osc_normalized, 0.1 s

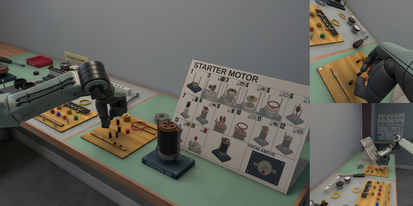R 508 234 64, 1 9 -100, 11 99 9, 6, tips 22 39 129, 24 74 130, 8 53 90, -13 48 80. Base. Camera 764 -689 580, -10 90 -42, 99 11 -1

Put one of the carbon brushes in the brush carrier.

[-0.001, 0.000, -0.029, 0.000, 0.000, 0.000, 0.91, 0.000, 0.000, 0.000, 0.000, 0.000, 0.000, 0.000, 0.000, 0.000, 0.000, 0.000, 0.000, 0.000, 0.000, 0.000]
